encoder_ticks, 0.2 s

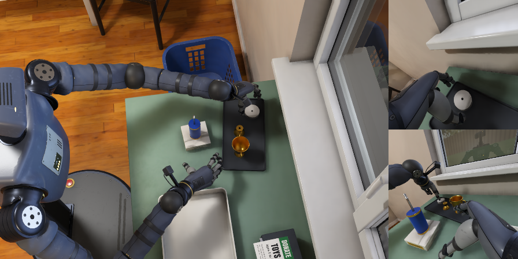R joints 36 26 -51 98 -134 34 -127, 564 44 83, -1 77 -63, 97 16 18, 96, tips 15 -12 123, 21 106 124, 4 106 125, -13 107 122, -28 104 102. L joints 57 20 -42 58 13 -73 78, 754 275 58, 21 -15 -97, -64 -77 -2, 77, tips 15 -1 124, 24 -92 126, 7 -92 125, -10 -41 66, -21 -39 60. Torso joints 630. Base. Camera 590 -575 1607, -3 44 -90, 100 -3 -4
2458,2348,1467,3160,522,2437,606,96,15,-12,123,21,106,124,4,106,125,-13,107,122,-28,104,102,2691,2280,1574,2708,2191,1213,2934,77,15,-1,124,24,-92,126,7,-92,125,-10,-41,66,-21,-39,60,630,0,0,2048

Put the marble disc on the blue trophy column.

2458,2348,1467,3159,522,2437,606,96,15,-12,123,21,106,124,4,106,125,-13,107,122,-28,104,102,2688,2270,1571,2684,2184,1232,2938,68,15,-11,125,23,-90,126,7,-88,125,-10,-41,65,-21,-39,59,630,0,0,2048
